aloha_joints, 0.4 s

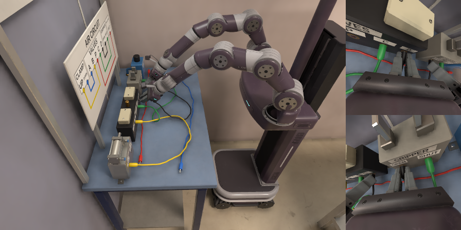R joints 1 29 54 52 74 12 115, 663 -158 60, 68 18 -72, 0 -97 -25, 14. L joints -20 43 32 59 86 1 123, 664 -40 60, 67 -27 -69, 1 -93 37, 14. Torso joints 681. Base. Camera 498 835 787, 1 -72 -70, -100 1 -2
[-0.353, 0.759, 0.554, 1.028, 1.508, 0.019, 2.150, 0.14, 0.021, 0.498, 0.937, 0.902, 1.297, 0.205, 2.008, 0.14, 0.681, 0.000, 0.000, 0.000]

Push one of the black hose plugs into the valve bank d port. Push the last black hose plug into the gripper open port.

[-0.347, 0.827, 0.473, 1.025, 1.504, 0.017, 2.151, 0.01, 0.019, 0.553, 0.891, 0.875, 1.289, 0.200, 2.021, 0.00, 0.680, 0.000, 0.000, 0.000]
